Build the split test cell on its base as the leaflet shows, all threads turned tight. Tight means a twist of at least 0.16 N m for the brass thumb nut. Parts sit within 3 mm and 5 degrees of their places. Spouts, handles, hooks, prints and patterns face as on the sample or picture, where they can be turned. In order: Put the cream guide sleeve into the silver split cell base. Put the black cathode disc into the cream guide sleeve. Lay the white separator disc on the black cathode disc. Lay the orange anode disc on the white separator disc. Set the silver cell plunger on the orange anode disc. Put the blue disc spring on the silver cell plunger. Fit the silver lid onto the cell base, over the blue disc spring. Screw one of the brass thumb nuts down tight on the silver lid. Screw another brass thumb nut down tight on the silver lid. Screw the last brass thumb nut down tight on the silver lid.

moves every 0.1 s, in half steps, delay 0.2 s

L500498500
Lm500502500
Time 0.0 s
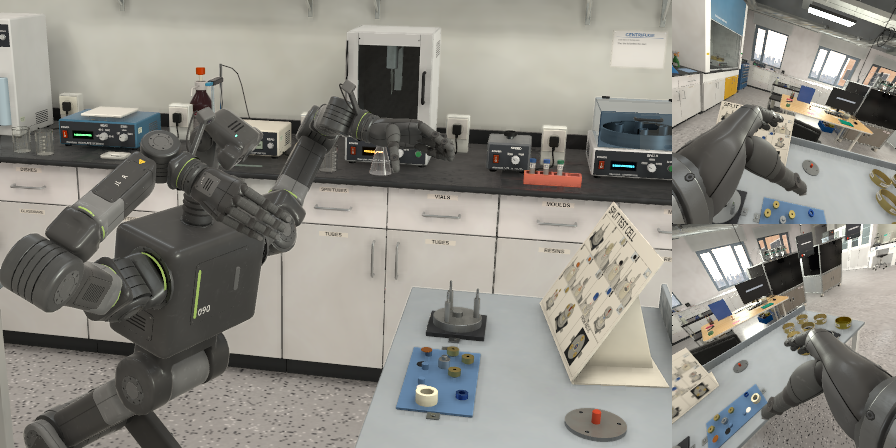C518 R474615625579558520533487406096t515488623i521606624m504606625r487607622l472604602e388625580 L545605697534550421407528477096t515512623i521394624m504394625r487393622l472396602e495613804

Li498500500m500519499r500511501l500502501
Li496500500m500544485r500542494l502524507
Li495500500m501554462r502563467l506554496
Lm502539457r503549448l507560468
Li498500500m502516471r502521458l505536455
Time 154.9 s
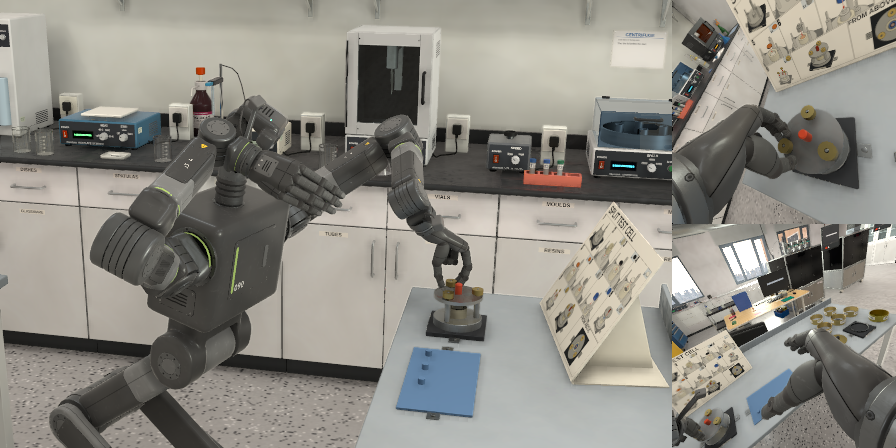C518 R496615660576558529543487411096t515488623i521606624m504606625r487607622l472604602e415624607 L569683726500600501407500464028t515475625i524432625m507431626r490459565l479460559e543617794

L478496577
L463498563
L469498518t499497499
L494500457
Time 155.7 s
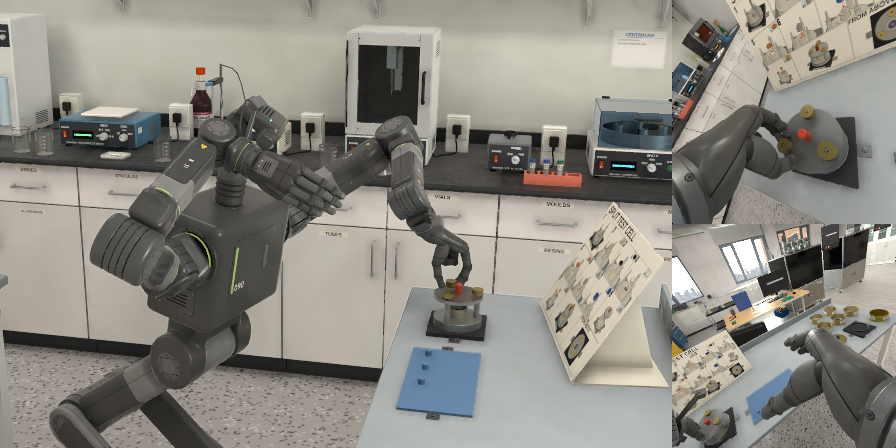C518 R496615660576558529543487411096t515488623i521606624m504606625r487607622l472604602e415624607 L569683726500600501407500464027t515474624i524432626m507431626r490459566l479460559e543618794

L487496542t500498500i500503500m500504500
L480498533t500496500i500506500m500505500
L483500514t500501500m500505500
Li500506500m500505500
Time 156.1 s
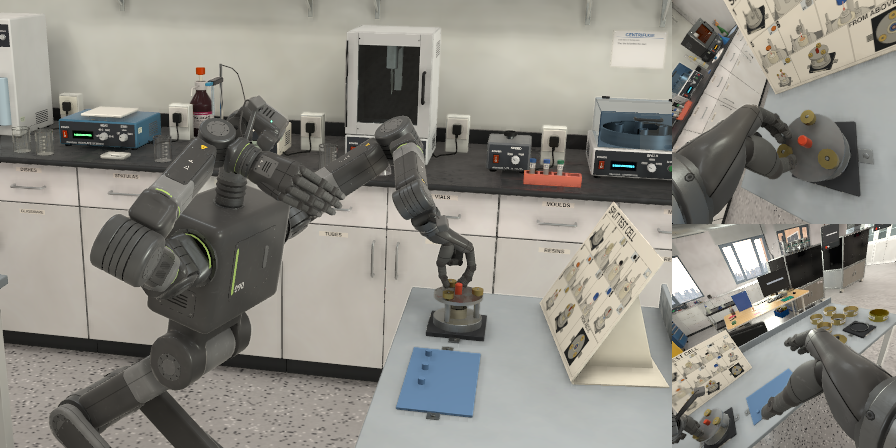C518 R496614661576558529543487411096t515488623i521606624m504606625r487607622l472604602e415624607 L569683731500600500407500464024t516474625i524435626m506435625r490459566l479460559e542618799

L496500500i500501500m500502500
Lt500486497i498507497m500506497r500500499l500500499
Lt502473492i497513495m499511494r500500497l500500497
Lt504466486i497518493m499516492
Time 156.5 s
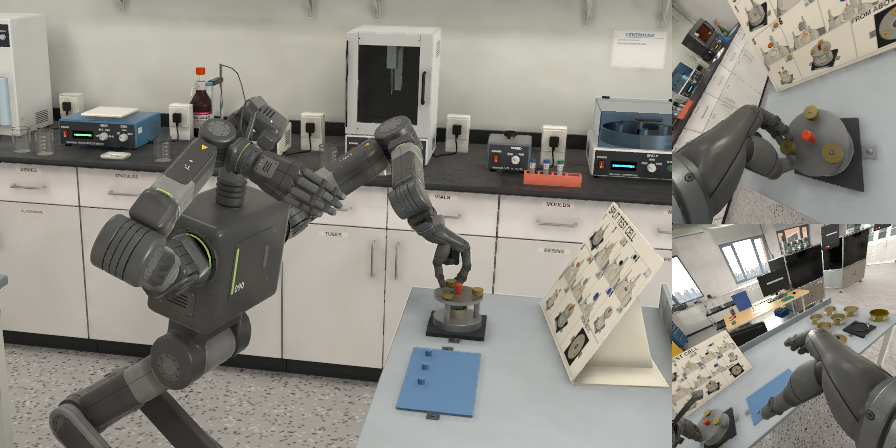C518 R496615660576558529543487411096t515488623i521606624m504606625r487607622l472604602e416624607 L568683731500600500407500464019t515472624i524438626m507438625r490459566l479460559e542618799

L497498499500508500500t503468486r499500497l500500497
L498498501500524500500i497519493m499516493r499500497
L498498501500538500500r500500497l501499498
L498498501500544500500m499517492r500500497l501499498
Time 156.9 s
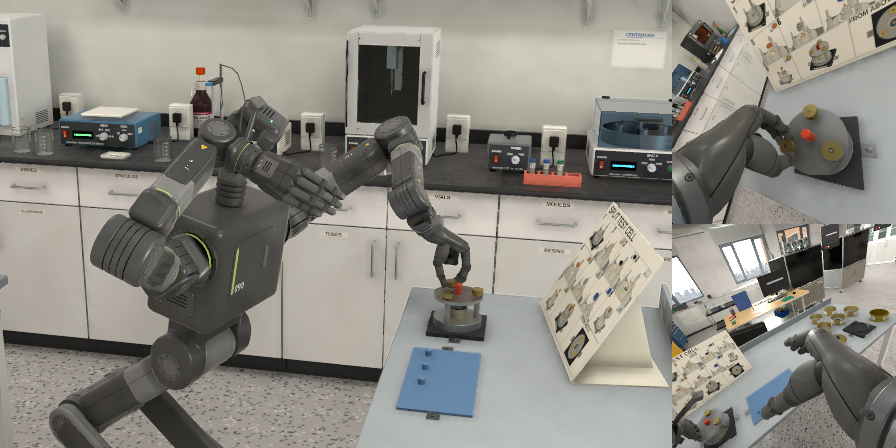C518 R496615660576558529543487411096t515488623i521606624m504606625r487607622l472604602e415624607 L568683731500600500405500470015t516469624i525438625m506438625r490460562l479460556e542619801

L498498501500546500500e491516544
L498498501500544500500m500516492r500499497l500500498
L498498501500544500500
L498498501500544500500r500499498l500500498
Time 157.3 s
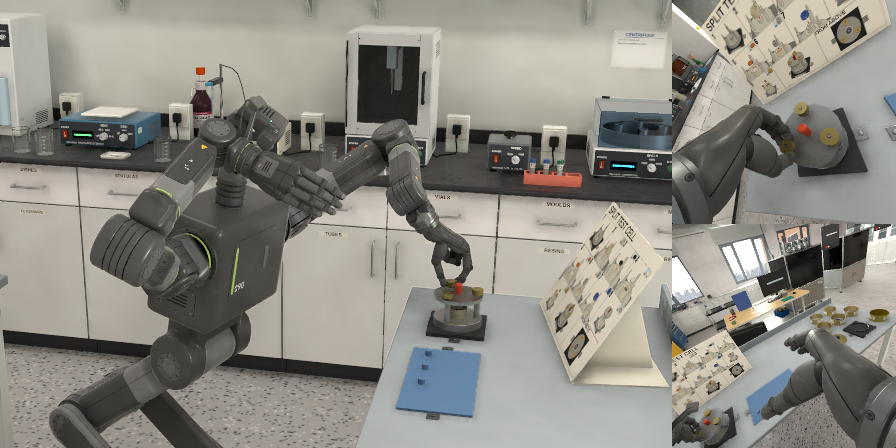C518 R496615660576558529543487411096t515488623i521606624m504606625r487607622l472604602e415624607 L568683731500600501400500499015t516469624i525438625m506439625r490459559l479459553e540622809

L498498501498544501500
L498498501498544501500
L498498501500544500500r499499499l500499499
L498498501500544500500e487520533
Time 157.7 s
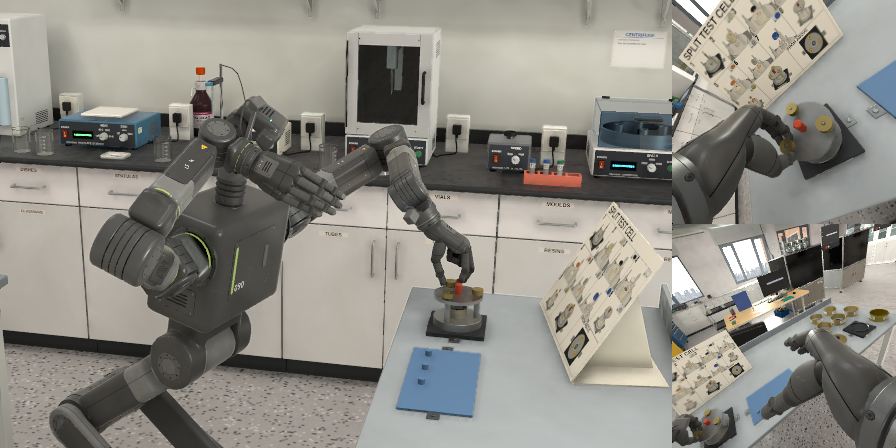C518 R496615660576558529543487411096t515488623i521606624m504606625r487607622l472604602e415624606 L568683731500600500404500528015t516469624i525439625m506439625r490459557l479459551e539628817

L498498501500544500500
L498498501500544500500
L500498500500536500500
hold
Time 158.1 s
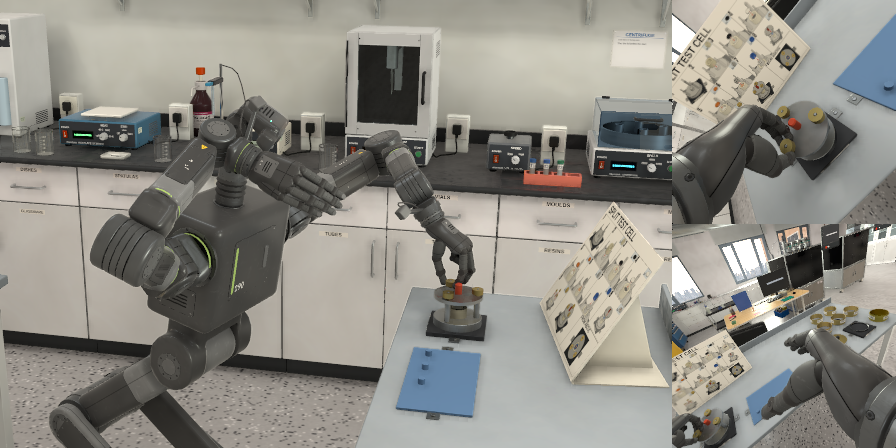C518 R496615660576558529543487411096t515488623i521606624m504606625r487607622l472604602e415624606 L568683731500600500416500555015t516469624i525439625m506439625r490458556l478458551e537632823

hold
hold
hold
hold
L498496501t501483495i498510497m500508497
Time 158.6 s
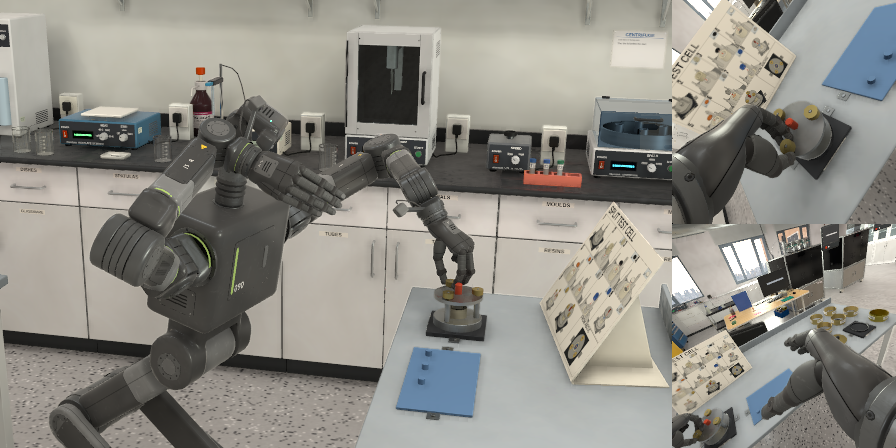C518 R496615660576558529543487411096t515488623i521606624m504606625r487607622l472604602e415624606 L568683731500600500421500561016t516469624i525439625m506439625r490458556l478458551e536633824

Lt500501500i500501500m500501500
L498494501i500499500m500499500
L498494501500502500500t500501500i500499500m500499500
Lt500501499i500498499m500498499
Lt500502499i500498499m500498499
hold
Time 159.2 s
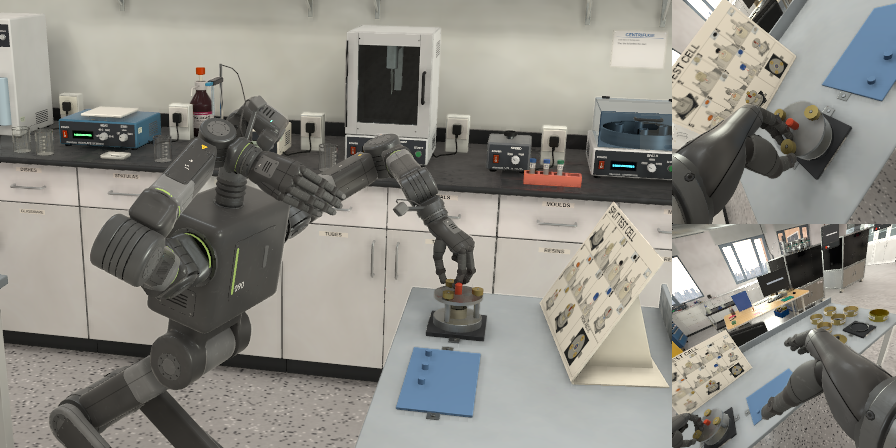C518 R496615660576558529543487411096t515488623i521606624m504606625r487607622l472604602e415624606 L568683731500600500422500562021t516472624i525436626m506436625r490458556l478458551e536633825

Lt500501500i499498500
hold
L498498501500494500500
L498498501500486500500t500499501m500500501r500500503l500501504
L497498499500468500500m500499501r500501504l500501503
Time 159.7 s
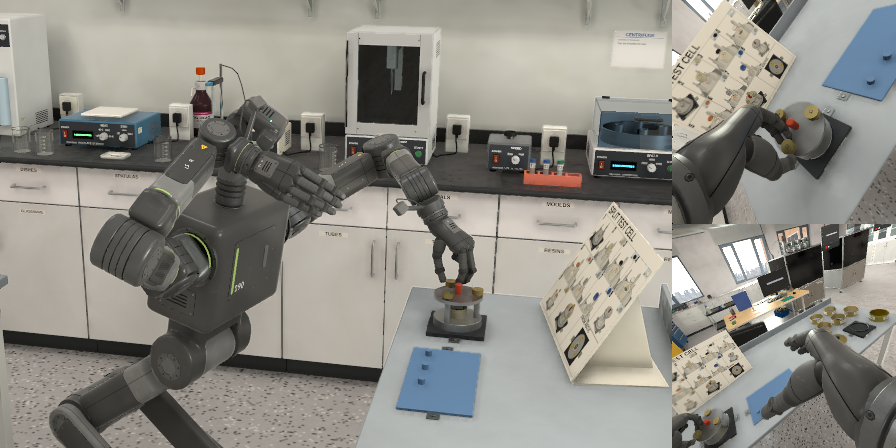C518 R496615660576558529543487411096t515488623i521606624m504606625r487607622l472604602e415624607 L568683731500600500421500561024t515474623i524434625m506435624r490458556l478458551e536633825

L497498499500442500500r500502507l501502506e511464463
L497498499500424500500l501501504
L499498498499416498500i499500500r500501505l500500503
L499498498500414500500r500500502l500500502e518448418
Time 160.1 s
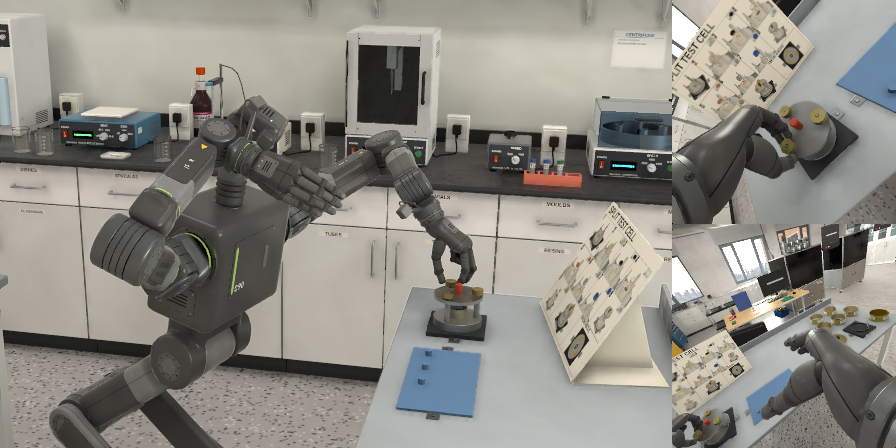C518 R496615661576558529543487411096t515488623i521606624m504606625r487607622l472604602e415624607 L568683731500600500405500532024t516473624i524434625m506434625r490460563l478461557e538628819

L500498500500414500500r500500502
L498498501502424499500
L497502499502444499500l501500501
L497500499501466497500t499501500i500498500m500498500
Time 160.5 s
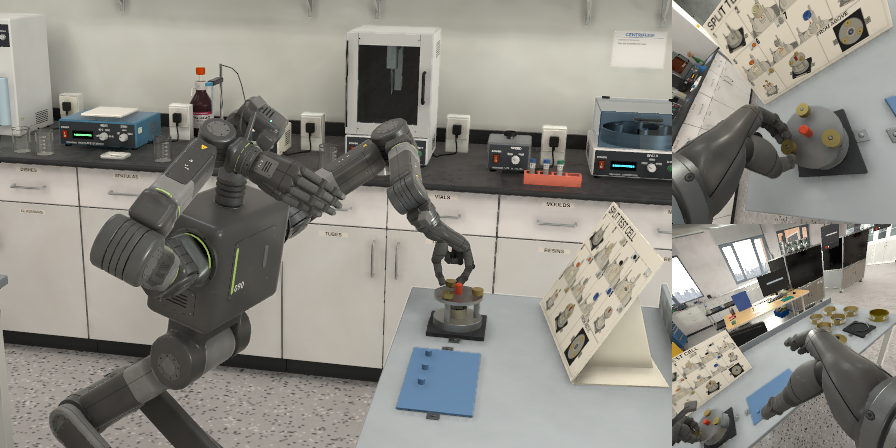C518 R496615660576558529543487411096t515488623i521606624m504606625r487607622l472604602e415624607 L568683731500600500402500478024t515473624i523434625m506434625r490460566l478461559e541620804

L503494501500486493500
L505492513503496489500t500501500e495490499
L509494532505500488500e490494519
L519496537504500491500
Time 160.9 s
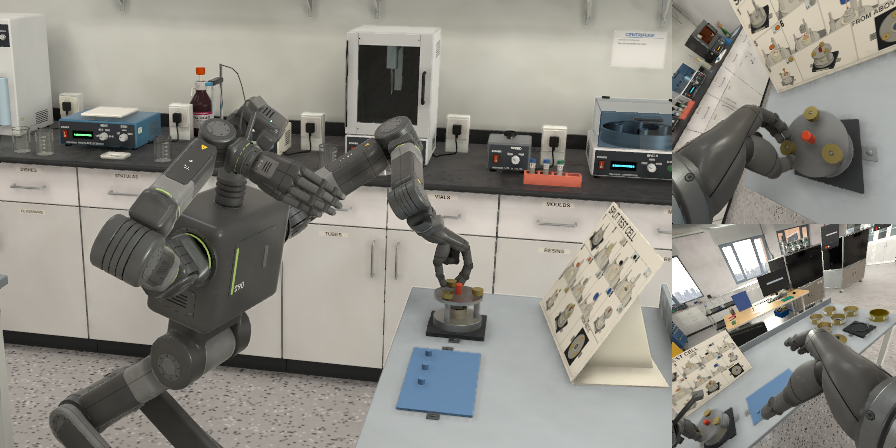C518 R496615660576558529543487411096t515488623i521606624m504606625r487607622l472604602e415624607 L569682731504600501407504463028t515475625i523432625m506432625r490460566l479461559e542618799

L540498530
L549500504t500494499
L543500475t503493499
L513500455t504495499
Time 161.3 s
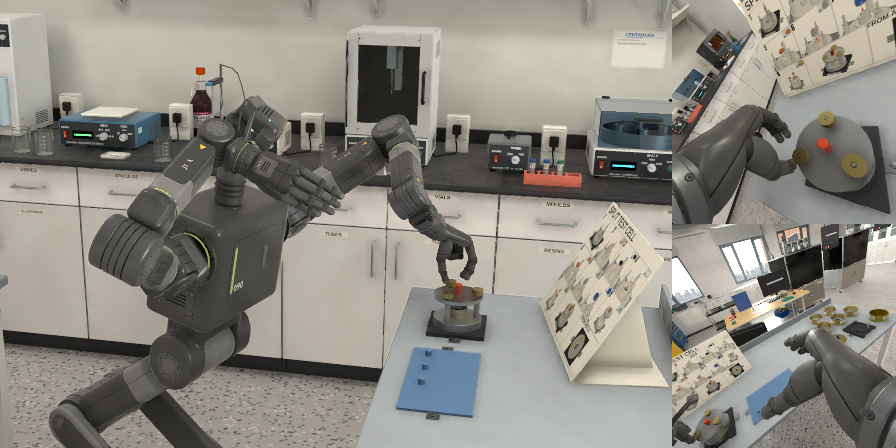C518 R495615661576558529543487411096t515488623i521606624m504606625r487607622l472604602e415624606 L575682737508600503407508463030t512477624i523432625m506432625r490460566l479461559e541619803

L483498450t507498500
L457498469e499484470
L449498499499500505500t502505502e492488502
L457490518496500509500t500506502
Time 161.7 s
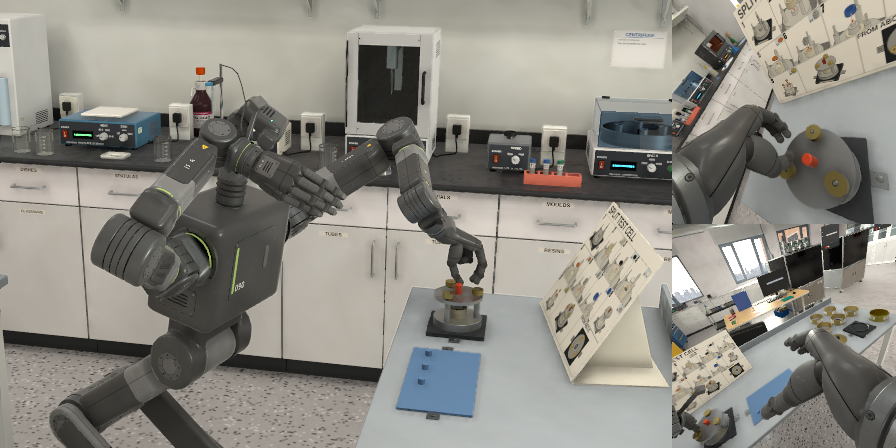C518 R496615660576558529543488411096t515488623i521606624m504606625r487607622l472604602e415624607 L575682729508600503407508463021t518468623i523432625m506432625r490460566l479461559e543617795

L472480516494500513500t497506501
L483480519495502512500t495504500
L485492530t497501500
L484508532
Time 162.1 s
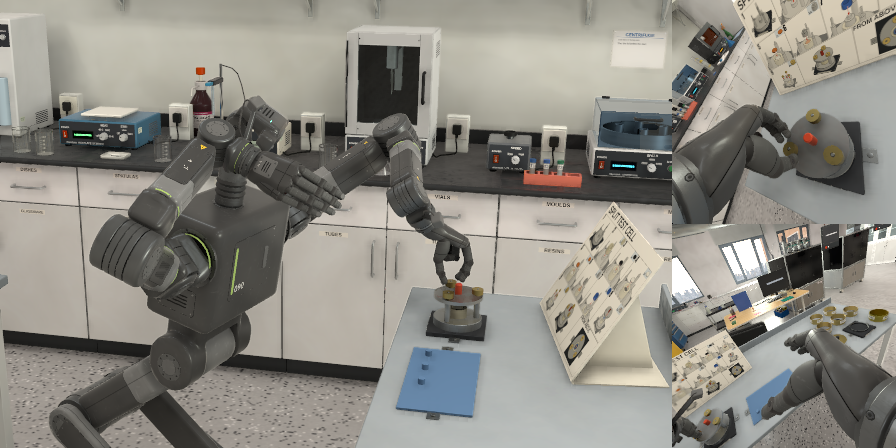C518 R496615660576558529543487411096t515488623i521606624m504606625r487607622l472604602e415624607 L568680731501600500407501463028t517475625i523432625m506432625r490460566l479461559e541617800

L481516520t499499500
L494516482
L516510440
L531502429e515488427
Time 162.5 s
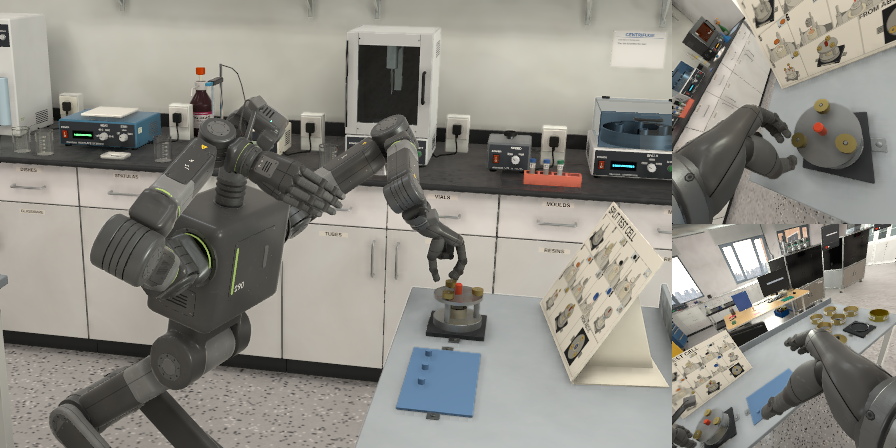C518 R496615661576558529543487411096t515488623i521606624m504606625r487607622l472604602e416624607 L565682735500600500407500464028t515475625i523432625m506432625r490460566l479461559e541618803

L533500458i500503500
L517498513
L490496566
L470496575
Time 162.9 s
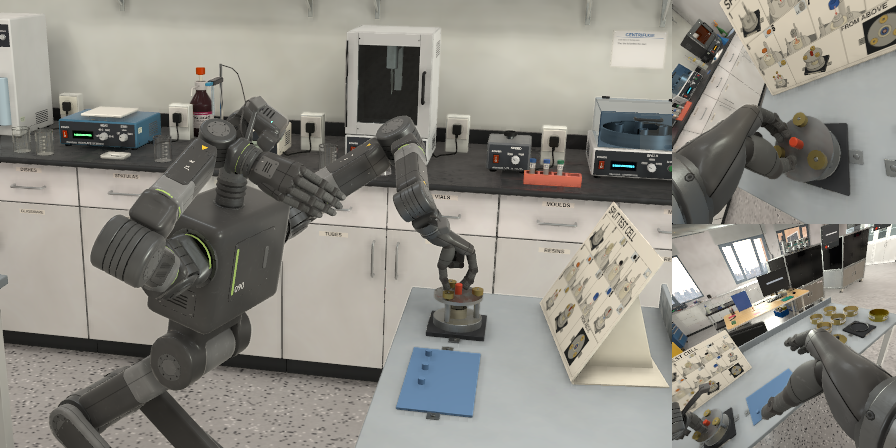C518 R496615660576558529543488411096t515488623i521606624m504606625r487607622l472604602e416624607 L571683727500600501407500464028t515475625i523432625m506432625r490460566l479461559e543617795

L463498544
L480500486
L508500433e513480430
L529500426
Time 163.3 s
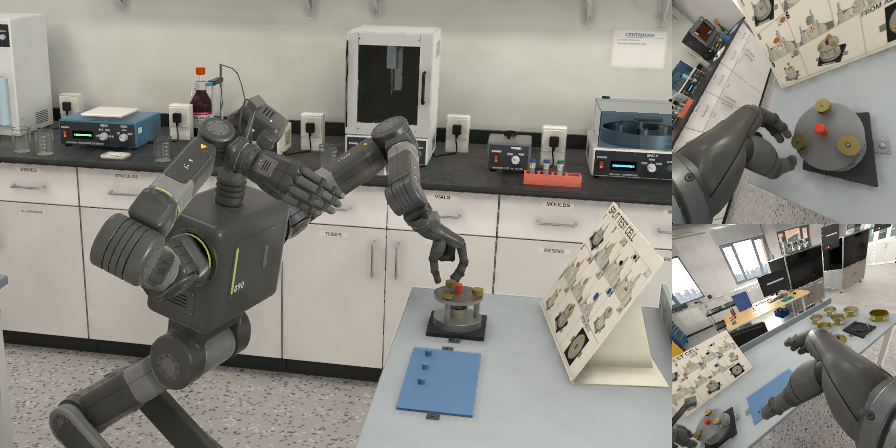C518 R496614661576558528543487411096t515488623i521606624m504606625r487607622l472604602e415624607 L566683735500600500407500464028t515475625i523432625m506432625r490460566l479461559e541619803

L533498458
L520498502
L497496534
L481498539t500494500i500505500m500505500
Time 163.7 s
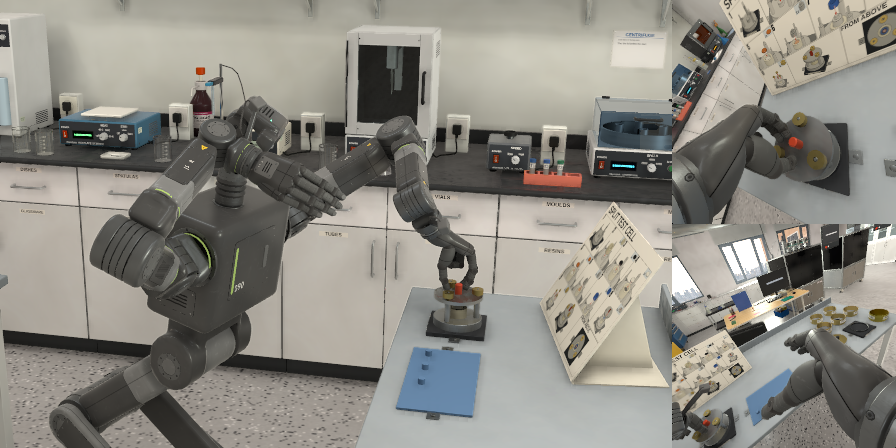C518 R496615660576558529543488411096t515488623i521606624m504606625r487607622l472604602e415624606 L571683726500600501407500464028t515475625i523432625m506432625r490460566l479461559e543617794

L479500524
Lt500499500i500505500m500505500
L496500500i500505500m500506500
Lt500491498i499504499m500504499r500500499
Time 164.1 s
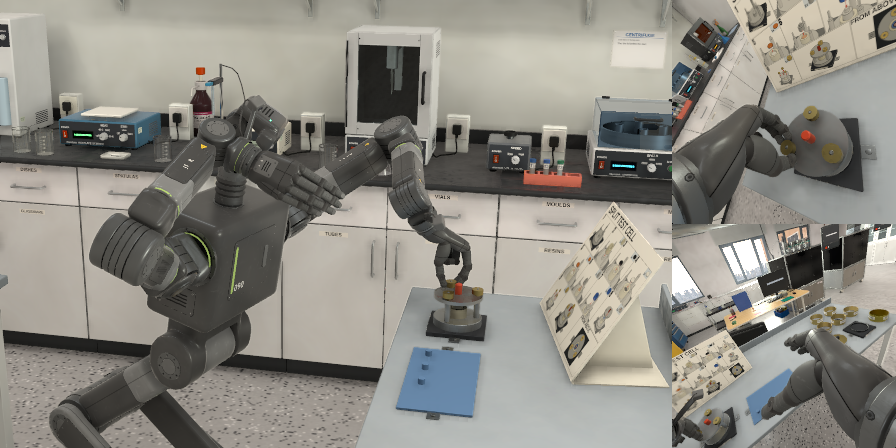C518 R496615660576558529543487411096t515488623i521606624m504606625r487607622l472604602e415624607 L568683731500600500407500464021t515472625i524436626m506436626r490460566l479461559e542618799

Lt502477493i498510496m500509495r500500497l500500498
Lt503466486i498515494m499515492
Lt503465485i498517493m499516492r500500497l501500497
Li497518493m499517492r500500497
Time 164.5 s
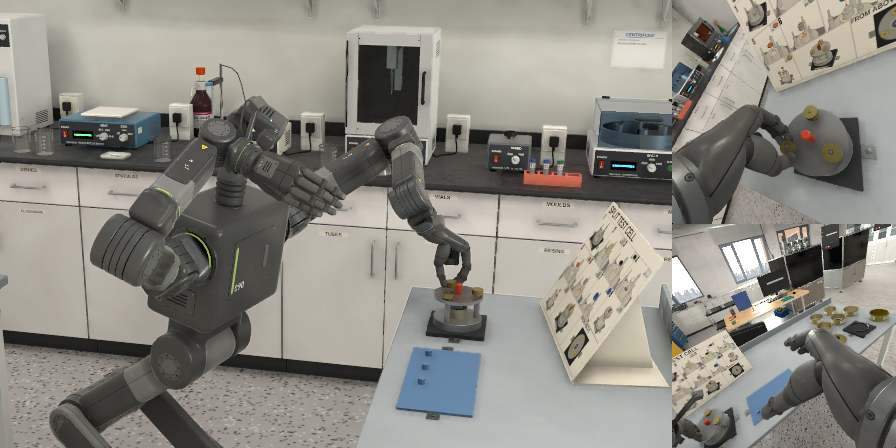C518 R496615660576558529543487411096t515488623i521606624m504606625r487607622l472604602e415624606 L568683731500600500407500464017t516469624i524438625m506438625r490460564l479460558e542618799

L498498501500508500500r500500497l501499498
L499498503500524500500r500500497l500500498
L498498504500538500500r500500497l500500498
L498498504500544500500e491514544
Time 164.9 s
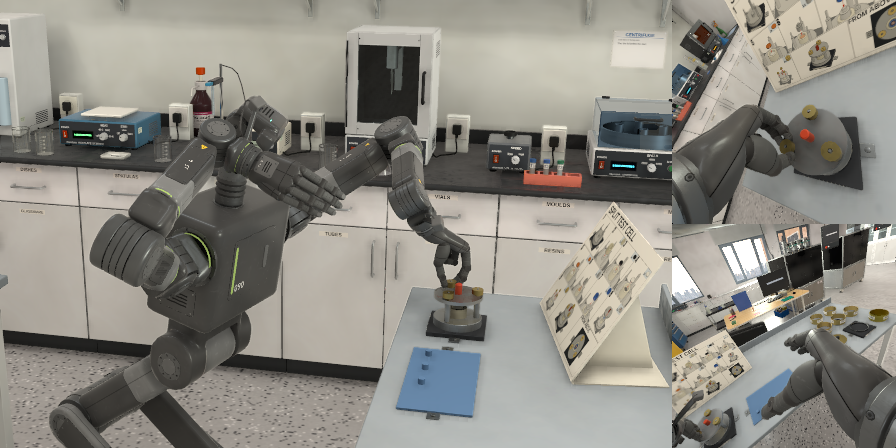C518 R496615660576558529543487411096t515488623i521606624m504606625r487607622l472604602e415624606 L568683731500600500405500470016t515469624i524438625m505438625r490460561l479460555e542619801

L499498503500544500500m500516493r500499498l500499498
L499498503500544500500
L499498503499544498500
L499498503499544498500r500499498l500499498
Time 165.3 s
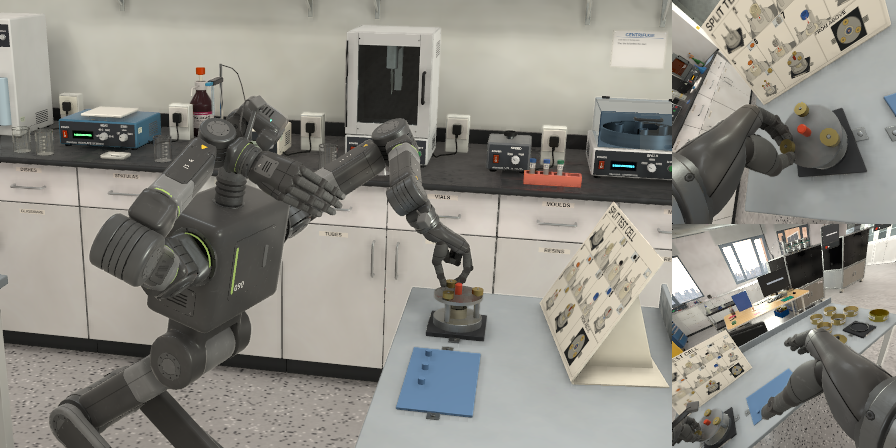C518 R496615660576558529543487411096t515488623i521606624m504606625r487607622l472604602e415624606 L568683731500600500400500498016t515469624i524438625m506438625r490460558l478459553e541622809

L499498503500544500500
L499498503500546500500
L500498500500546500500t502466485m500515493r500498499e486522540
L500498500498544501500
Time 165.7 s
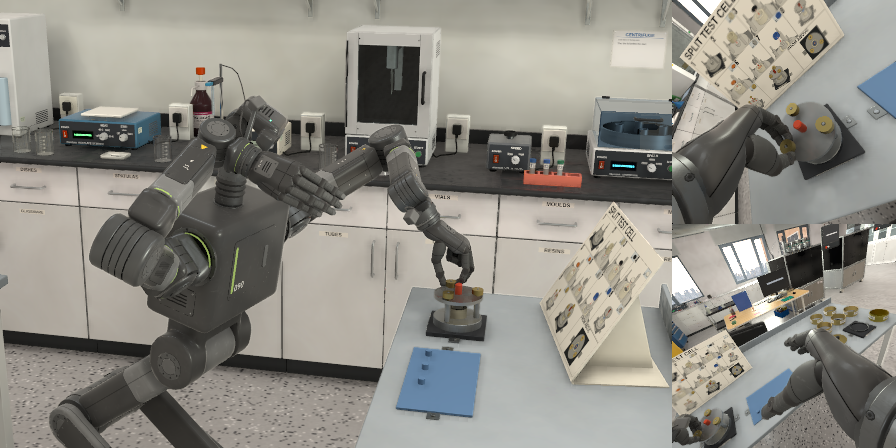C518 R496615660576558529543487411096t515488623i521606624m504606625r487607622l472604602e415624606 L568683731500600500404500528016t516469624i524438625m506439625r490459556l478458551e539628817

L500498500500544500500
L500498500500544500500
L498498501500536500500
hold
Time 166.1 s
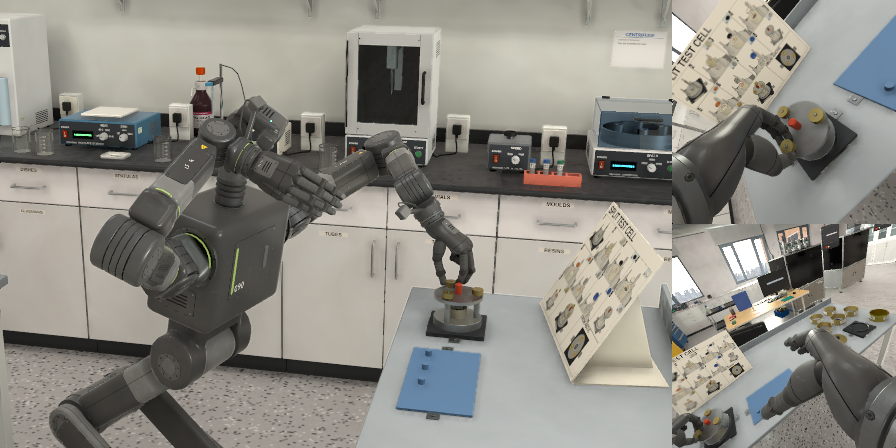C518 R496615660576558529543487411096t515488623i521606624m504606625r487607622l472604602e415624607 L568683731500600500416500555016t517469624i524438625m506439625r490457556l478458551e537632823

L498498501499508498500
hold
Lt498466484m499514493
Lt498473489i498514495m499511495
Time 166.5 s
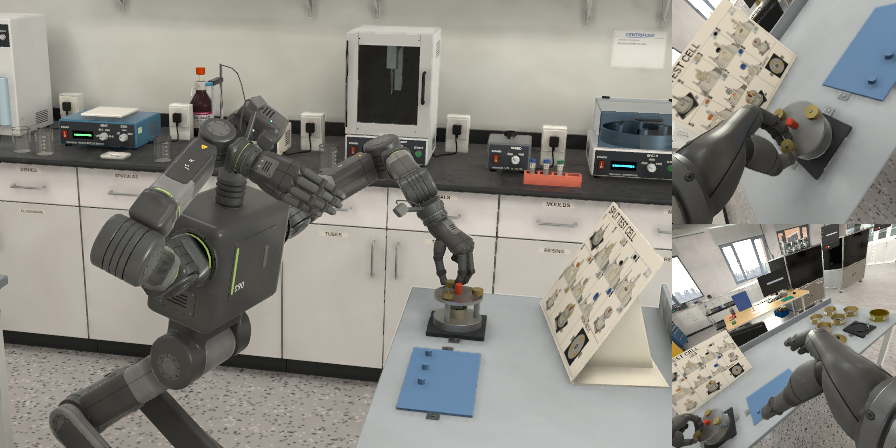C518 R496615660576558529543487411096t515488623i521606624m504606625r487607622l472604602e415624607 L568683731501600500421501562016t518469625i524437625m506439625r490457556l478458551e536634825

L500496500t499491498i499505499m500504499
L500494500t500501500i500499500m501500500
Lt500501500m501499500
L497494499t500501500i500498500m500498500
Lt500501500i500498500m500498500
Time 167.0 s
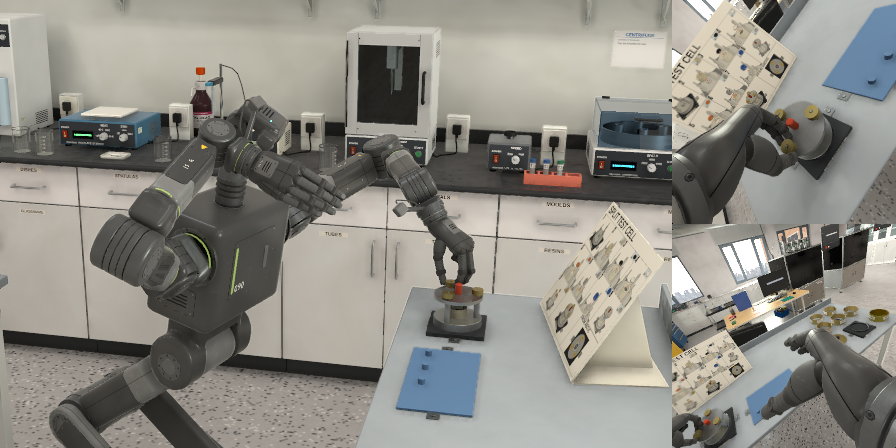C518 R496615660576558529543487411096t515488623i521606624m504606625r487607622l472604602e415624607 L569683731501600500421501562020t519472625i524436626m507437626r490457556l478458551e536634825

Lt500502499i500498499m500498499
L498498501501500502500i500500499
hold
Lt499500500m500499500r500502502l500501502
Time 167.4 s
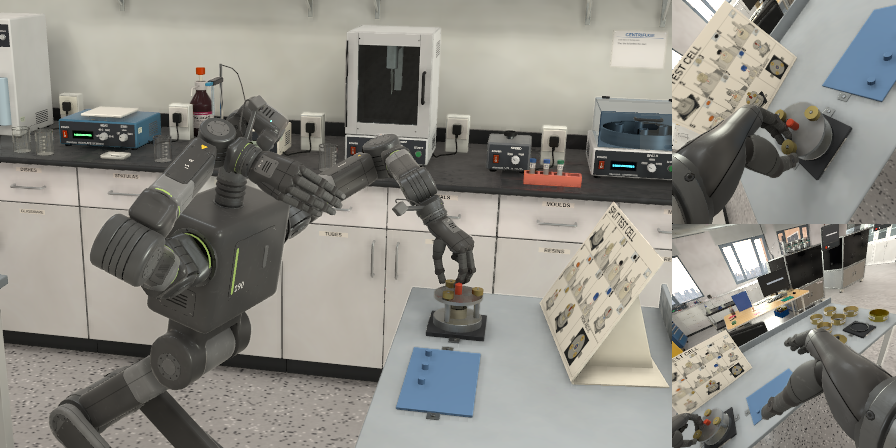C518 R496615660576558529543487411096t515488623i521606624m504606625r487607622l472604602e415624607 L568683731501600500422500562024t519474624i524434625m506435625r490457556l478458551e536634825

Lt498499501i500500501r500501503l500501503
L498498501500494500500t497499501r500502507l501502506
L498498501500486500500t498499500l500500504
L497498499500468500500r500501503l500500502
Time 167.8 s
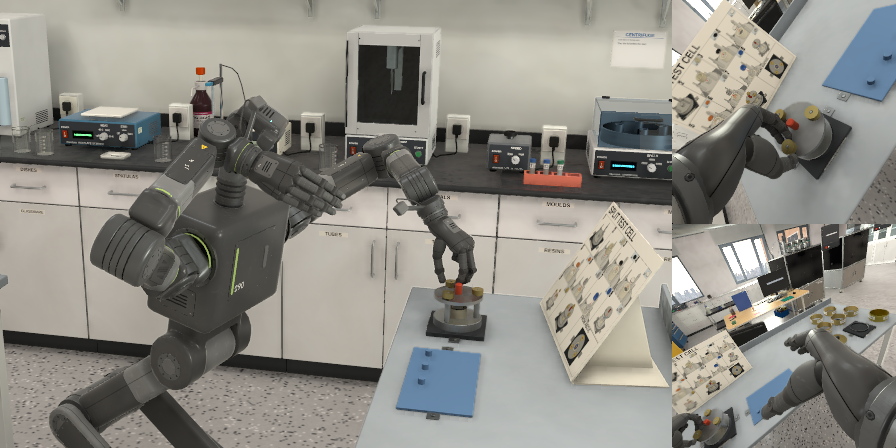C518 R496615660576558529543487411096t515488623i521606624m504606625r487607622l472604602e415624607 L568683731500600500421500561024t517473625i524434626m506434625r490459560l478460554e536633824

L499498498500444500500r500500502l500500502e510462462
L499498498499424498500t499500500r500500502
L499498498499414498500
L497498499500414500500r500500502l501500501e517448421
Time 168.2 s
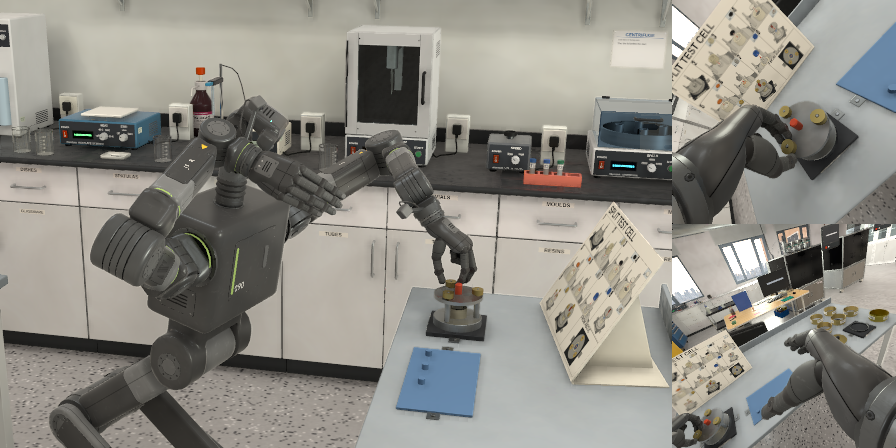C518 R496615661576558529543487411096t515488623i521606624m504606625r487607622l472604602e415624607 L568683731500600500405500532024t516473624i524434626m506434625r490460564l478460558e538628818

L498498501500414500500
L498498501500426500500t500494500i500506500m500504501l501501502
L497502499500444500500l500501501
L497502499500468500500t500499500i500507500m500505500
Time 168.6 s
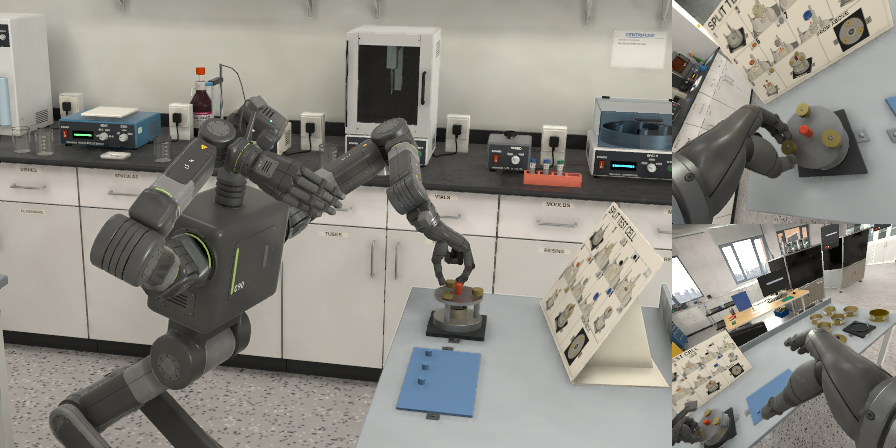C518 R496615660576558529543487411096t515488623i521606624m504606625r487607622l472604602e415624607 L568683731500600500403500477022t515472625i524435626m506435625r490460566l479461559e541619804

L497502499500486500500t502493498i499505498m500504498
Lt504479493i498511496m499509495r500500498l500499498
Lt505467486i497516493m499515492r500500497l501500497
Lt506464484i496518493m499517492l501500497
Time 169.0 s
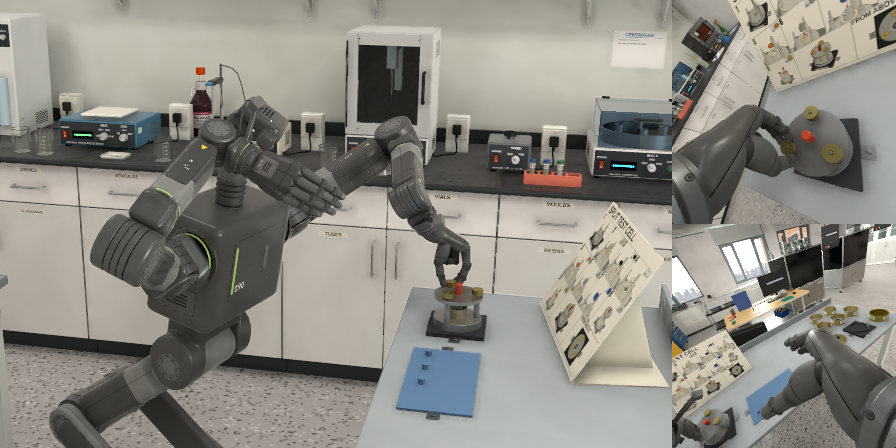C518 R496615660576558529543487411096t515488623i521606624m504606625r487607622l472604602e415624607 L568683731500600500407500463017t514470624i524438626m506437625r490460565l479461559e542618799

L498498501500502500500t506466485r500500497l501500498
L498498501500516500500t506473490i497514495m499513495r500500497l500500498
L497498502500530500500t506472489l500500498e494506529
L498498504500540500500t506470488i497516494m500514494r500500497l500500498
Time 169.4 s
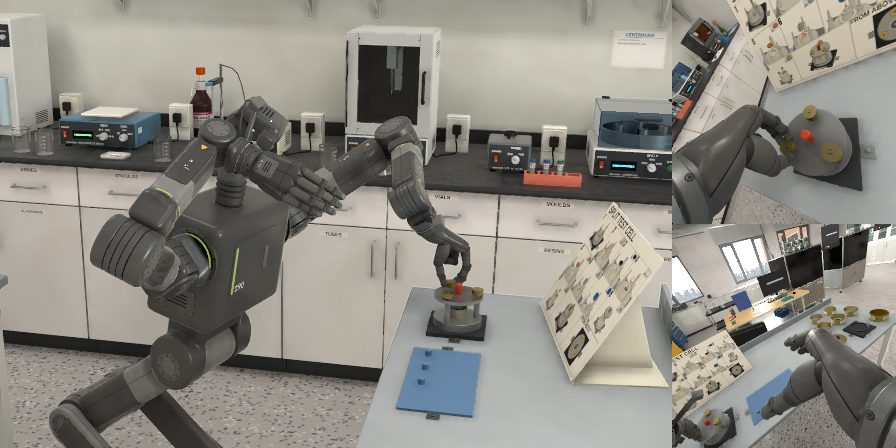C518 R496615660576558529543487411096t515488623i521606624m504606625r487607622l472604602e415624607 L568683731500600500406500467016t513469624i524439626m506437625r491460561l479461555e542619800

L499498503500542500500t506467486i497517493m500515493l500499498
L498498501500542500500t504468486i497518493r499499497l500499498
L498498501500542500500t502466484i497519492l500499498
L499498498500542500500
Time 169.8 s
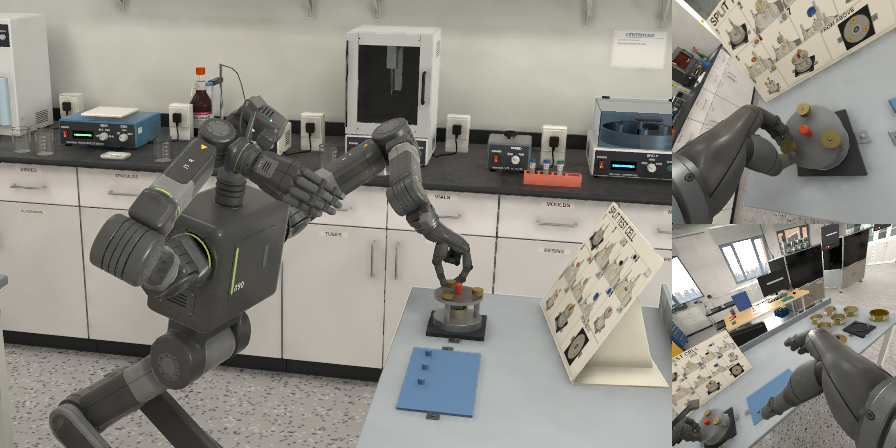C518 R496615660576558529543487411096t515488623i521606624m504606625r487607622l472604602e415624606 L568683731500600500400500493015t518469624i525438626m506439625r490460558l479460553e541622808

L499498498499542498500t499467485i496520492r500499499l500499499e490520538
L499498498499542498500t498467485
L499498498500540500500
L499498498500528500500t497467485r500498499
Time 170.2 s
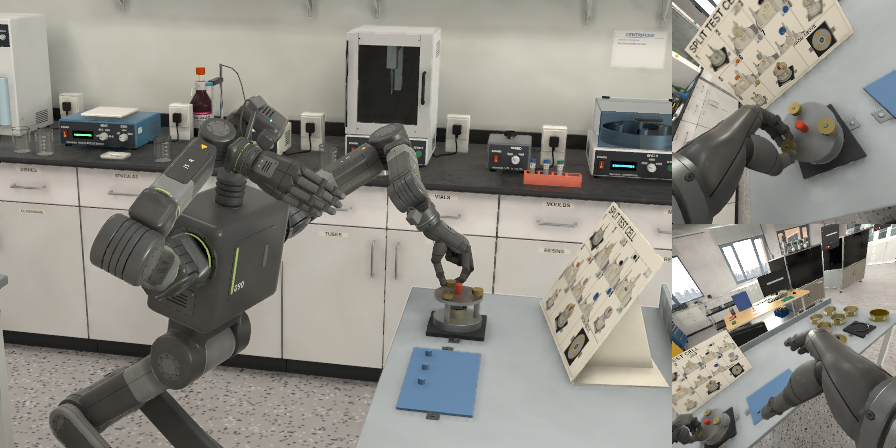C518 R496615661576558529543487411096t515488623i521606624m504606625r487607622l472604602e415624607 L568683731500600500402500520015t520468624i525437626m505440624r490459557l478459551e539626815

hold
Lt495467485
hold
Lt494468485
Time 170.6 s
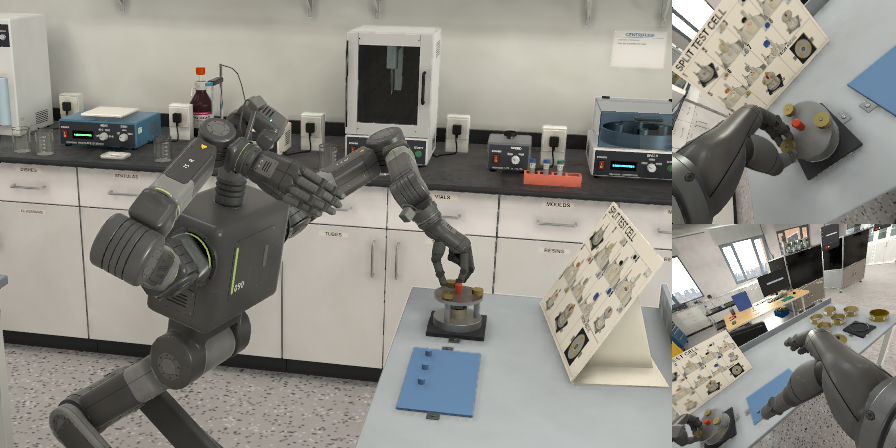C518 R496615661576558529543487411096t515488623i521606624m504606625r487607622l472604602e415624606 L568683731500600500405500532016t521469624i525437626m505439625r490457556l478459551e538628818

Lt496483494i497510497m501507497
L499496498t501500500i500500501m500501500
Lt500501500i500499500m500499500
L497496499t499501500i500499500m500499500
L497496499t499501499i500498499m500498499
Lt499502499i500497499m500498499
Lt497504500i499496500m501495500r500502504l500501501
Lt496503501i499497500m501495501r500501503l501502505
Lt496501501i499499500m501497501r500502507
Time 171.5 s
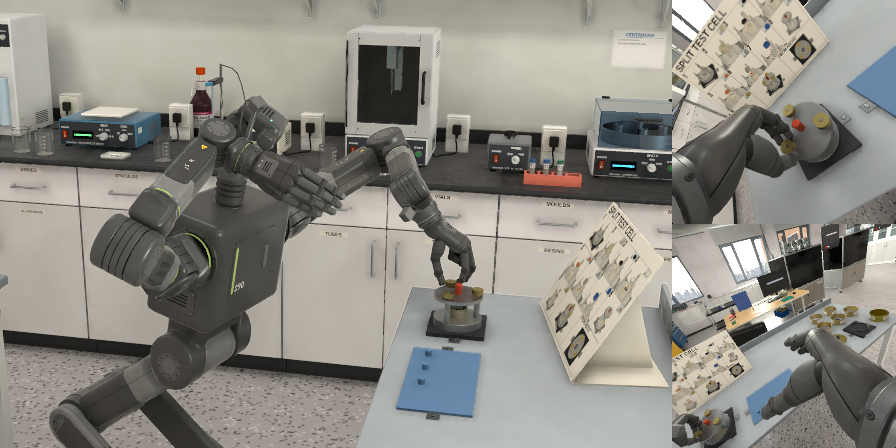C518 R496615660576558529543487411096t515488623i521606624m504606625r487607622l472604602e415624606 L568683731500600500405500532022t521472624i526434625m505436624r490457556l478459551e538628818

L498496501t497500500i499500500m501500500l500501503
L498486501r500500503l500500502
L498474501r500500502l500500502
L496466500r500500502
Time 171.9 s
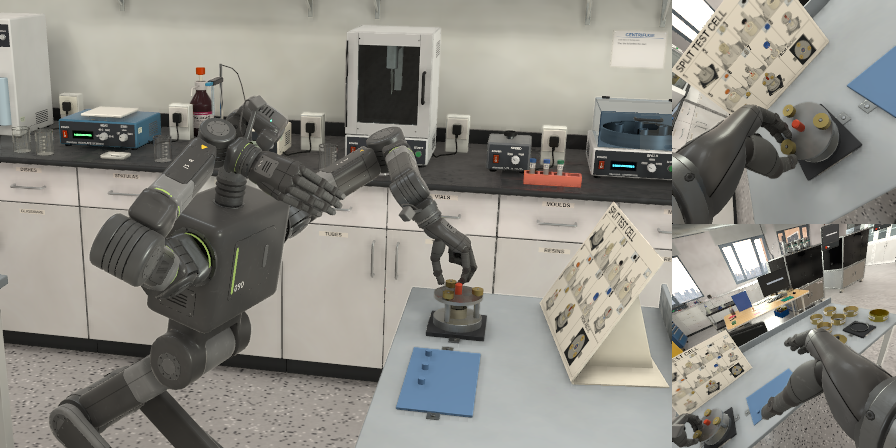C518 R496615660576558529543487411096t515488623i521606624m504606625r487607622l472604602e415624606 L568683731500600500405500532027t516474624i524432626m506432625r490460563l478461556e538628818

L491458501503500498500t499503500i500497500m500497500l500500502
L481442504510500497500t499509500i500492500m500491500r500500501
L471422503518500494500i500492500r500500501e494464478
L461412504522500494500t500506500l501500501e490452471
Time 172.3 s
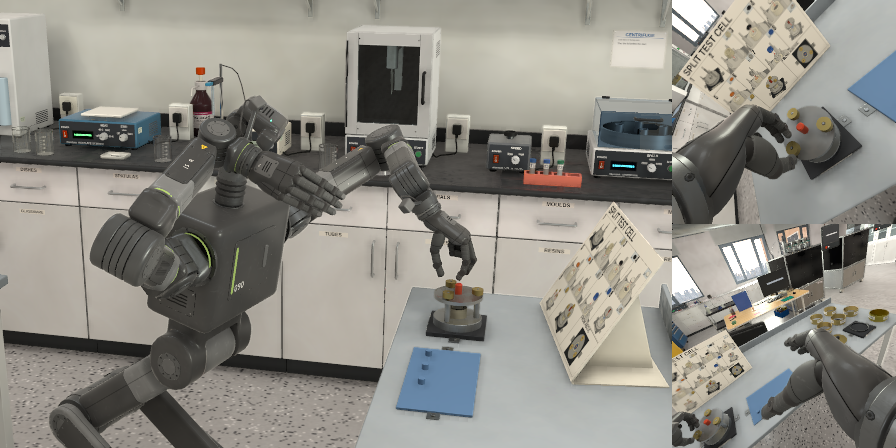C518 R496615660576558529543487411096t515488623i521606624m504606625r487607622l472604602e415624606 L567676731501600501405500532030t515476624i524430626m507431625r490459565l478461558e537625818

L456412504524500493500
L464428505519500493500
L474452503514500496500
L488476503508500498500
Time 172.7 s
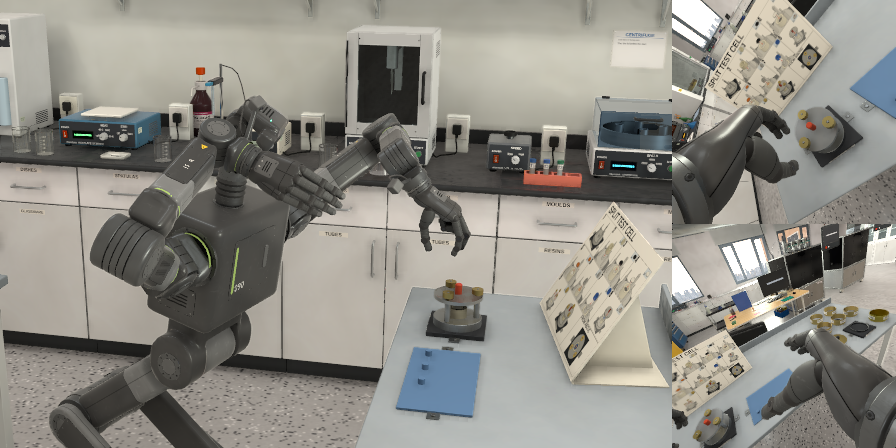C518 R496615660576558529543487411096t515488623i521606624m504606625r487607622l472604602e415624607 L561660733505599515405500532044t515483624i524424626m507424625r490459566l479461560e535615812

hold
hold
hold
L498498501
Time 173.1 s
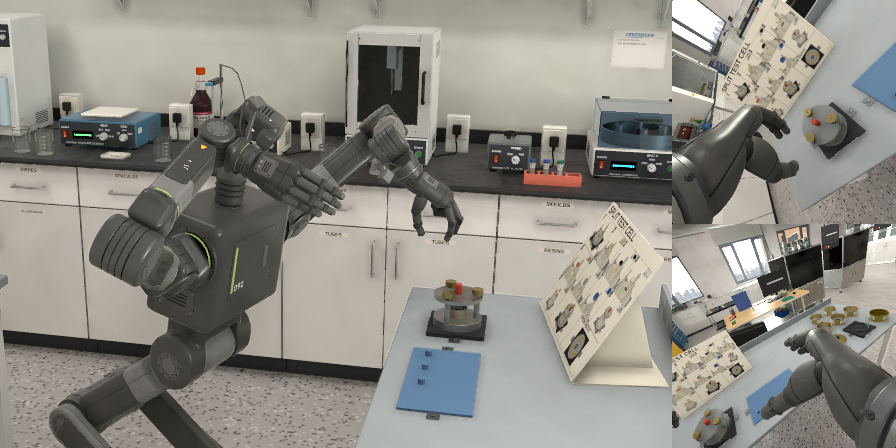C518 R496615660576558529543487411096t515488623i521606624m504606625r487607622l472604602e415624606 L558656733507598520405500532045t515483624i524424626m507424625r490459566l479461560e534613811

hold
hold
hold
hold
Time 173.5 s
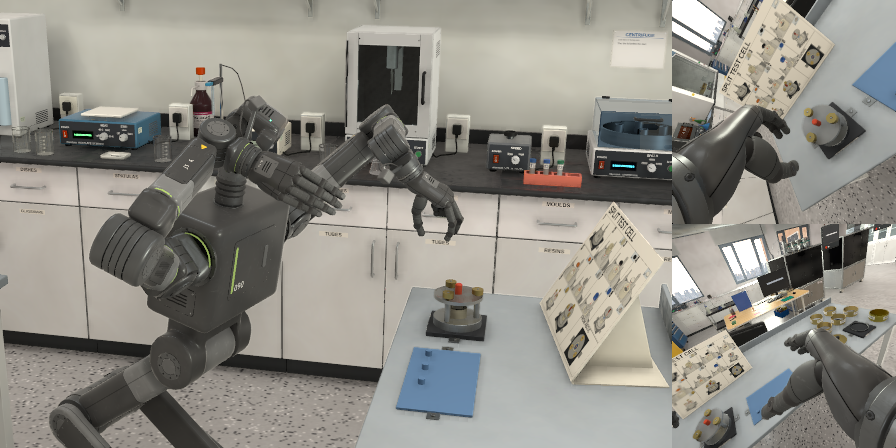C518 R496615660576558529543487411096t515488623i521606624m504606625r487607622l472604602e415624606 L558656733507598520405500532045t515483624i524424626m507424625r490459566l479461560e534613811

hold
hold
hold
hold
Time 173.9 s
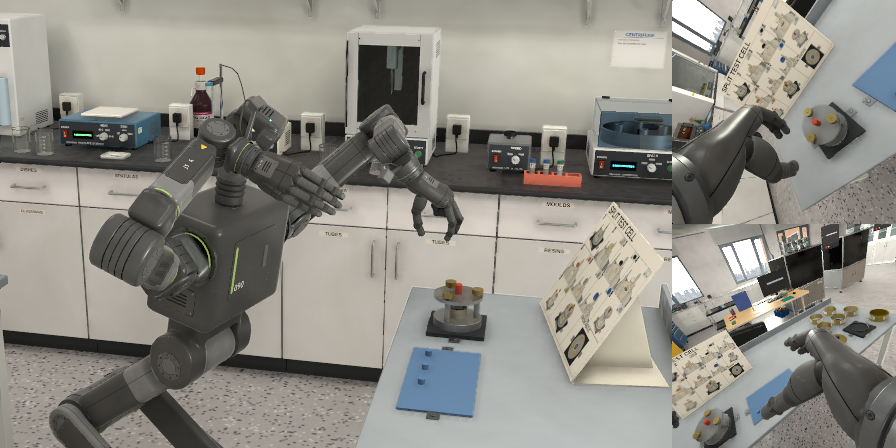C518 R496615660576558529543487411096t515488623i521606624m504606625r487607622l472604602e415624606 L558656733507598520405500532045t515483624i524424626m507424625r490459566l479461560e534613811

done
